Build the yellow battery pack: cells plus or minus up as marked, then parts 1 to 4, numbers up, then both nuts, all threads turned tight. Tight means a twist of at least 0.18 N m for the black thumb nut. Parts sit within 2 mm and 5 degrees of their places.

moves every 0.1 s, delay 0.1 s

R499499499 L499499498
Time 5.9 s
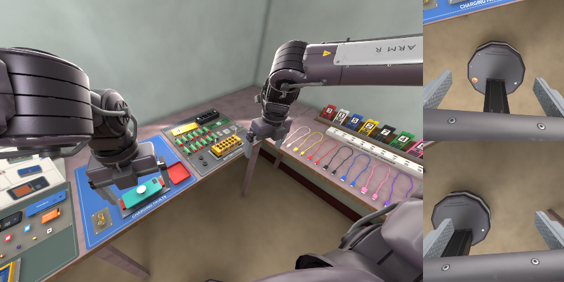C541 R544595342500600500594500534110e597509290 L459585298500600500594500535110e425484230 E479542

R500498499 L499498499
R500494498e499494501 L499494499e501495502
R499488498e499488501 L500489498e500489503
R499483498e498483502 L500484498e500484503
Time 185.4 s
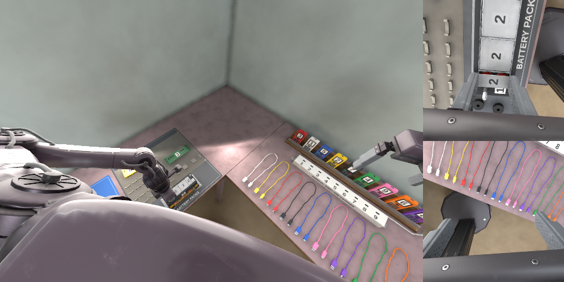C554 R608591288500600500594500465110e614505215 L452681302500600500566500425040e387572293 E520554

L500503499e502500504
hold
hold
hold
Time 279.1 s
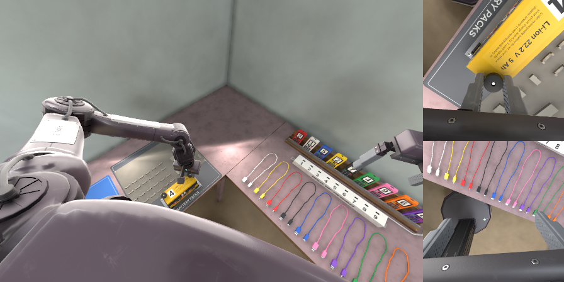C554 R608591288500600500594500465110e614505215 L474679325500600500405500532025e411570317 E520554

L500500500500556500500
L500500500500556500500
L500500500500556500500
L500500500500556500500
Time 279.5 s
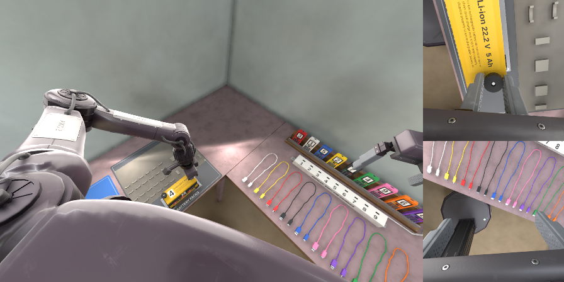C554 R608591288500600500594500465110e614505215 L474679325500600500472500596025e414566320 E520554

L500500500500556500500e509490507
L500500500500556500500
L500500500500556500500
L500500500500553500500
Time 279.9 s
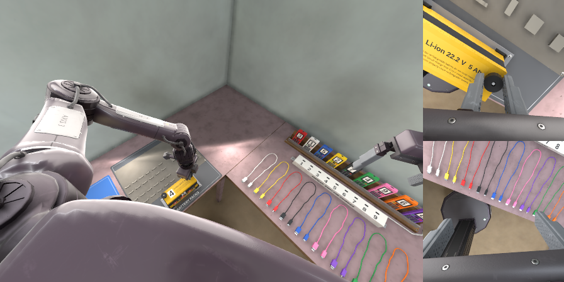C554 R608591288500600500594500465110e614505215 L474679325500600500545500589025e416562322 E520554

L500500500500533500500
hold
hold
L500500500500500500500
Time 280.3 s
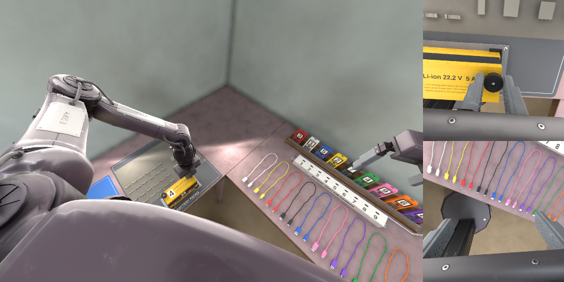C554 R608591288500600500594500465110e614505215 L474679325500600500576500564025e418560323 E520554

hold
L500500500500499500510
L500500500500497500507
L500500500500492500500
L500500500500473500500e499504499
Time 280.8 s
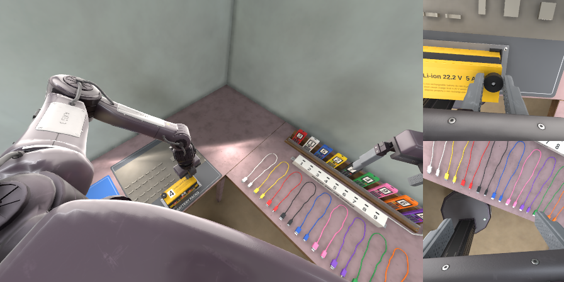C554 R608591288500600500594500465110e614505215 L474679325500600500575500566026e418560323 E520554

L499500498500453500500
L499499498500445500500
L499499498500444500500
L500500499501444500500
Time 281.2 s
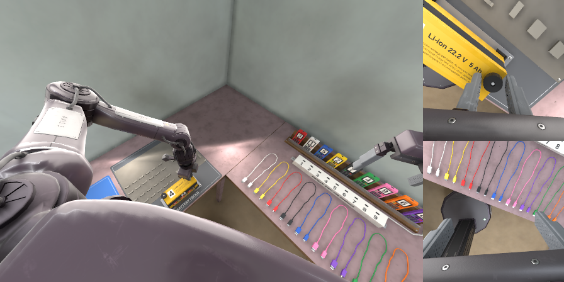C554 R607591288500600500594500465110e614505214 L474679325500600500515500599032e415563321 E520554

L500500499501444500500e497508497
L499499500500444500500
L500499499500444499500
L499500499500444500500
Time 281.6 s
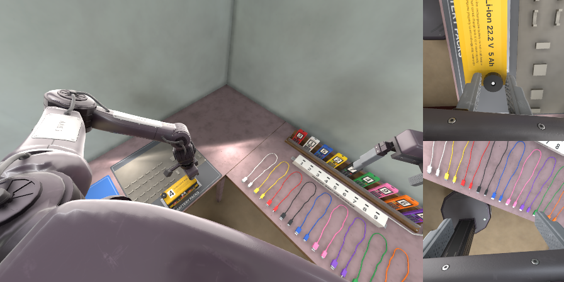C554 R608591288500600500594500465110e614505214 L474679325500600500427500568032e412568318 E520554

L499500499500444500500
L500499499500443500500e498506497
L499499499500444500500
L499500500500444500500
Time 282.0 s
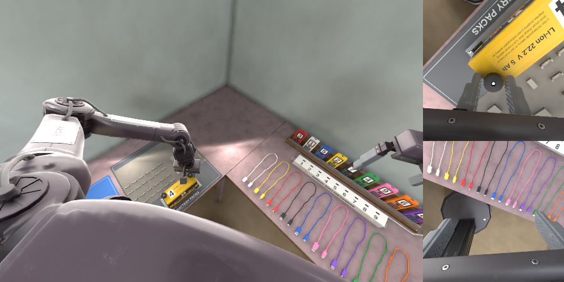C554 R608591288500600500594500465110e614505214 L474679325500600500400500500032e411571316 E520554

L499500499500444500500
L499500499501444500500
L500500499500444500500e500505498
L500499499500444500500
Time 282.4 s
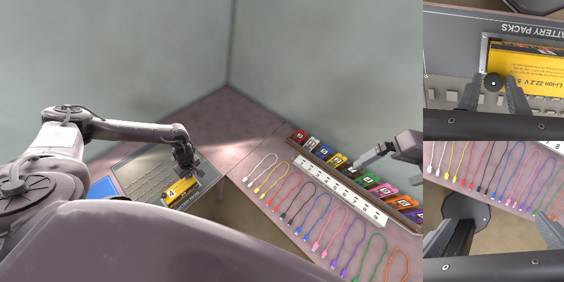C554 R608591288500600500594500465110e614505214 L474679325500600500435500424032e409574314 E520554

L500499499500444500500
L499500499500444500500
L499500499500444500500
L499499499500444500500
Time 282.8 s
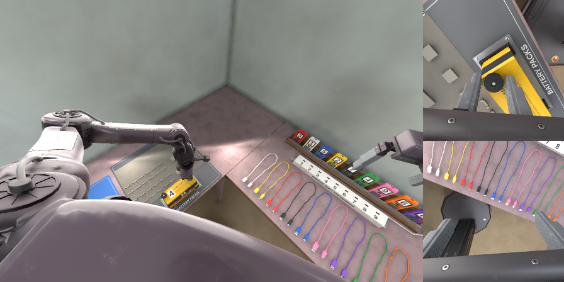C554 R608591288500600500594500465110e614505214 L474679325500600500525500403032e408578311 E520554

L500499499500444500500e501505498
L500500499500444500500
L500500499500444500500
L500500499500444500500
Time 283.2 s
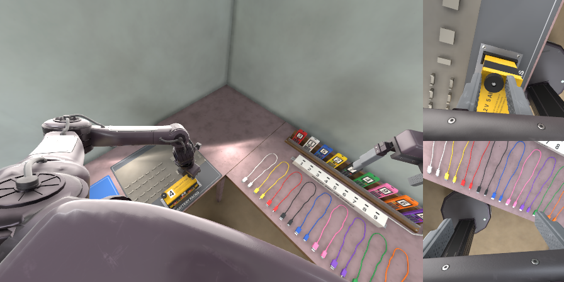C554 R608591288500600500594500465110e614505215 L474679325500600500590500456032e407581309 E520554

L500499499500448500500
L500499499500467500500e501502500
hold
hold
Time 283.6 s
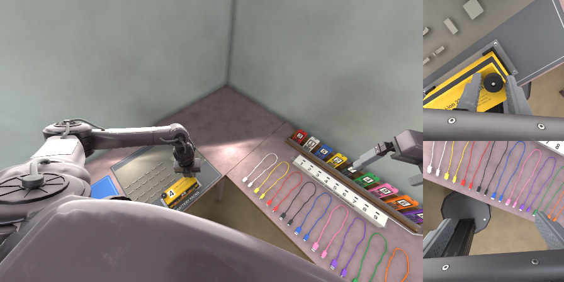C554 R608591288500600500594500465110e614505215 L474679325500600500600500505032e407582308 E520554

hold
L499499499500500500493
hold
hold
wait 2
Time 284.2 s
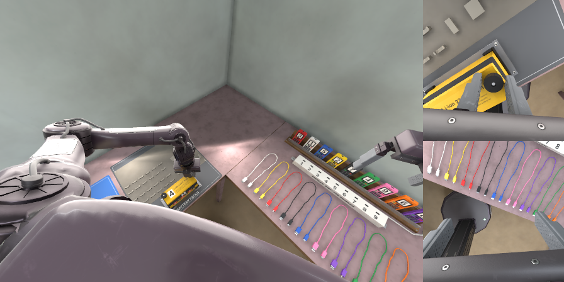C554 R608591288500600500594500465110e614505215 L474679325500600500600500505025e407582309 E520554

L499500499500500500493
hold
hold
L499500499500504500500
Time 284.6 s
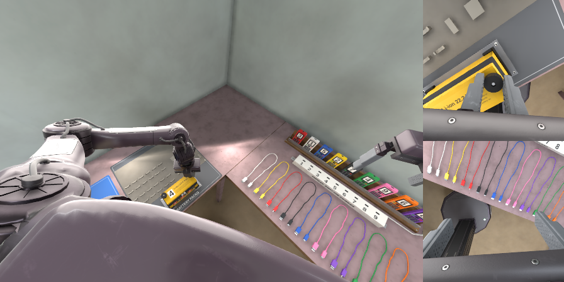C554 R608591288500600500594500465110e614505215 L474679325500600500600500505025e407582309 E520554

L499500499500523500500
L499500499500542500500
L499500499500551500500
L499500499500553499500
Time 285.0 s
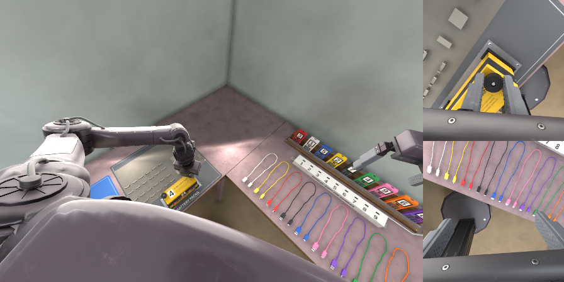C554 R608591288500600500594500465110e614505215 L474679325500600500588500453025e407581310 E520554

L499500499500553500500e502492506
L499500499500553500500
L499500499500553500500
L499500499500553500500
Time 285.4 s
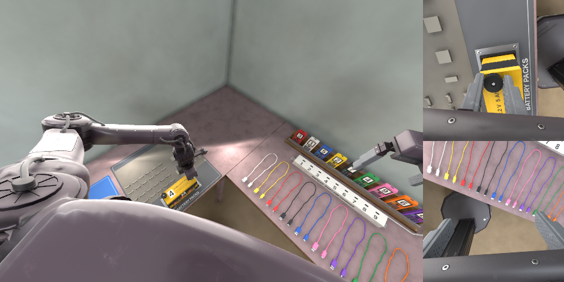C554 R608591288500600500594500465110e614505215 L474679325500600500527500404025e408578312 E520554

L499499499500553500500
L499499499500553500500e504492507
L499499500500553500500
L499499500500553500500
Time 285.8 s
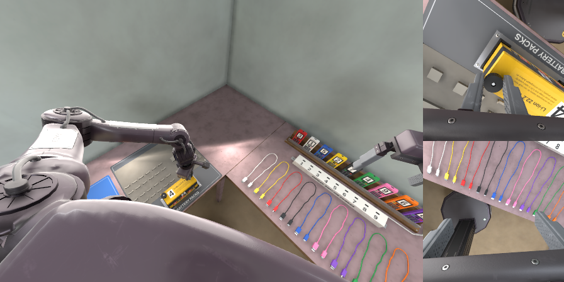C554 R607591288500600500594500465110e614505214 L474679325500600500449500414025e409574314 E520554

L499499500500552500500
L499499500500553500500
L499499500500553500500e505492506
L500499499500553500500
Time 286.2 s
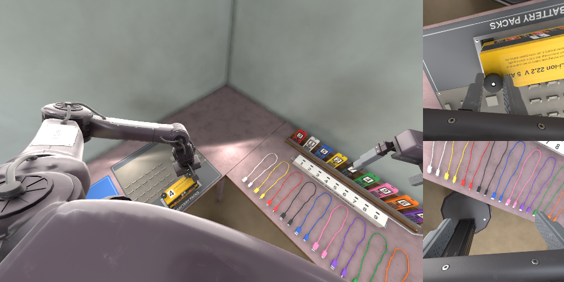C554 R608591288500600500594500465110e614505215 L474679325500600500402500478025e410572316 E520554

L500499499500553500500
L500499500500553500500
L500499499500553500500e507491507
L500499499501553500500
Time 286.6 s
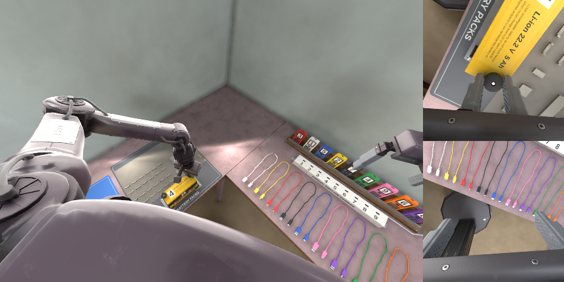C554 R608591288500600500594500465110e614505215 L474679325500600500411500546024e411570317 E520554

L499499499501554500500
L499499499500551500500
L499499499500532500504
hold
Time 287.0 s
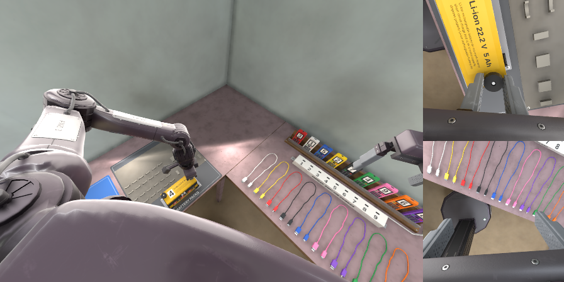C554 R607591288500600500594500465110e614505215 L474679325500600500466500594025e413566319 E520554

L499499500500502500504
hold
hold
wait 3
L499499499500515500500
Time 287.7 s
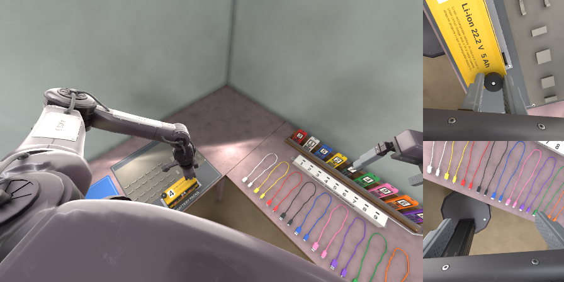C554 R608591288500600500594500465110e614505215 L474679325500600500469500595024e413566319 E520554

L499499499500530500500
L499499499500535500500e507491506
L499499500501533500500
L500499500501521500500
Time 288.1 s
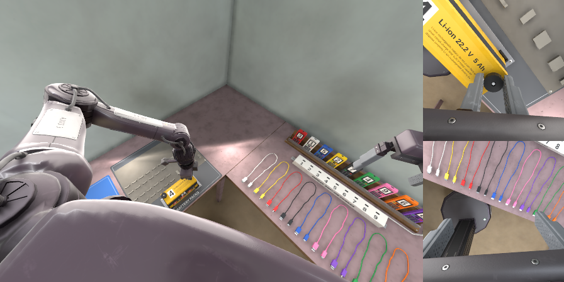C554 R608591288500600500594500465110e614505215 L474679325500600500509500600025e415564320 E520554

hold
hold
L499500500500501500535
hold
hold
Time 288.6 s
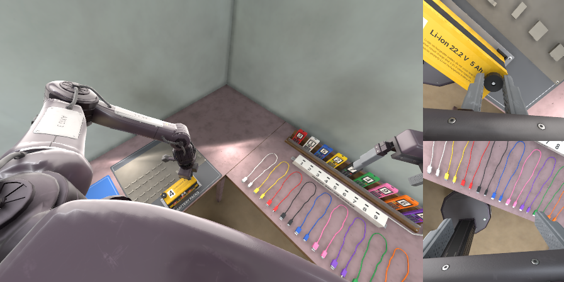C554 R608591288500600500594500465110e614505215 L474679325500600500521500598024e415563321 E520554

hold
hold
hold
hold
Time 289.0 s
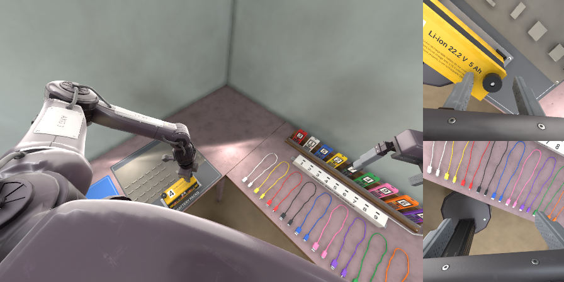C554 R608591288500600500594500465110e614505214 L474679325500600500522500598059e415563321 E520554

hold
L500497498
L500490499
L498481500
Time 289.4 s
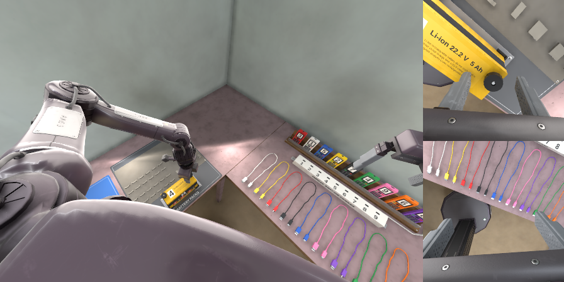C554 R607591288500600500594500465110e614505214 L474677325500600500522500598059e415562321 E520554

L490474503
L481471506
L471475510
L464482514
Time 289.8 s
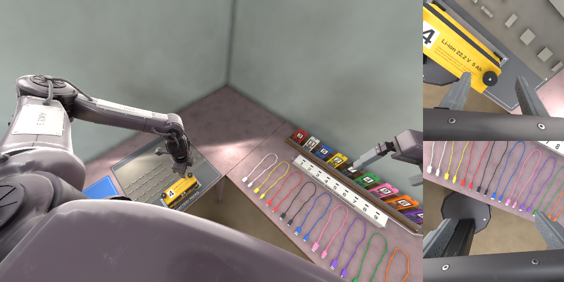C554 R607591288500600500594500465110e614505214 L469667327500600500522500598059e408557318 E520554

L465486514
L471489512
L479492508
L487494504
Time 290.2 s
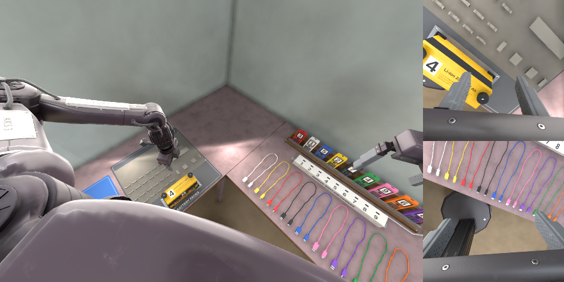C554 R608591288500600500594500465110e614505215 L455661334501600500522500598059e397553309 E520554

hold
L499499500
hold
hold
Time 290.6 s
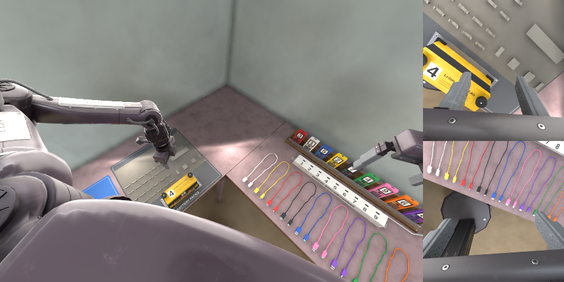C554 R608591288500600500594500465110e614505215 L453660335500600500522500598059e395552307 E520554

hold
L500499498
hold
hold
hold
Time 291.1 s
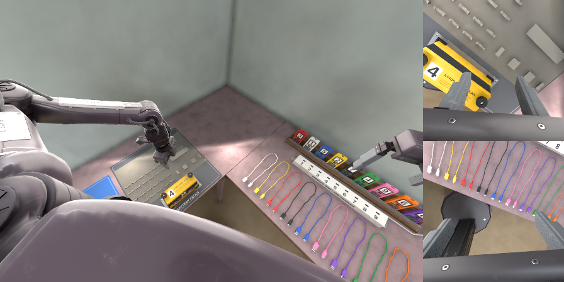C554 R608591288500600500594500465110e614505215 L453660334500600500522500598059e395552307 E520554

hold
hold
hold
hold
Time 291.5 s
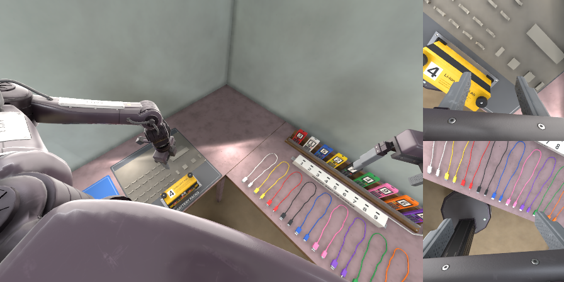C554 R608591288500600500594500465110e614505214 L453660334500600500522500598059e395552307 E520554

hold
hold
hold
hold
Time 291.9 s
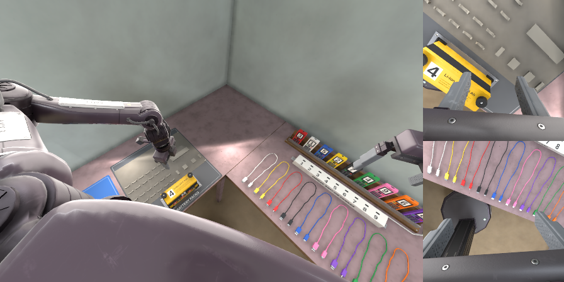C554 R608591288500600500594500465110e614505214 L453660334500600500522500598059e395552307 E520554

done
